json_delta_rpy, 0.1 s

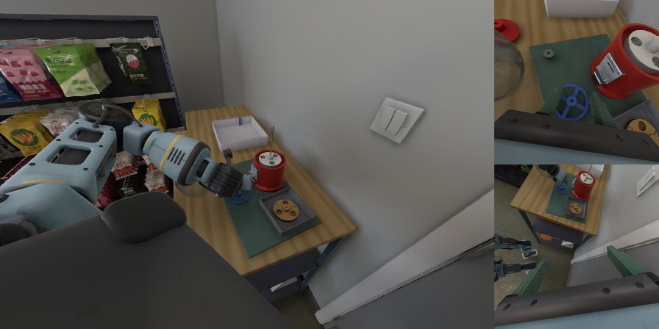R 310 -193 1215, 38 50 -78, 92 -11 38, 110. L 469 350 922, 58 35 -74, 53 -85 2, 50. Base. Head 39 40. Camera 157 54 1370, 60 48 -64, 63 -78 0

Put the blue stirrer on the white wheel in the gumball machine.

{"left": {"position": {"x": 0.8, "y": 0.0, "z": -4.0}}}
